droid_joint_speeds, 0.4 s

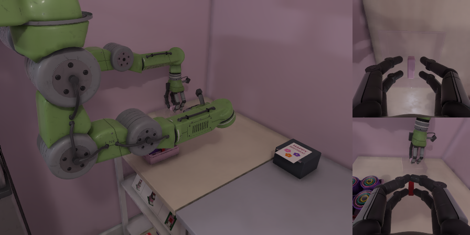R joints -2 -7 78 18 89 -87 21, 598 36 149, 25 87 -43, 97 -19 17, 0, tips 18 -7 144, 18 4 143, -18 11 145, -18 -13 146. L joints 8 52 21 14 32 -104 115, 682 279 57, 0 0 -100, 0 -100 0, 36, tips 18 26 147, 18 -26 147, -18 -26 147, -18 26 147. Torso joints 682. Base. Camera -31 -724 654, 51 72 -47, 81 -58 1

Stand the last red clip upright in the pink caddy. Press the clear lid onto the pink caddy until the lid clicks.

[-0.01, -0.22, 0.05, 0.38, 0.03, -0.55, -1.03, 1.00, 0.000, -0.008, 0.006, 0.000, 0.010, 0.008, 0.000, 0.011, 0.006, 0.000, -0.010, 0.005, 0.00, 0.00, 0.00, 0.00, 0.00, 0.00, 0.00, 0.71, 0.000, 0.000, 0.000, 0.000, 0.000, 0.000, 0.000, -0.003, -0.001, 0.000, 0.000, 0.000, 0.000, 0.000, 0.000, 0.000]
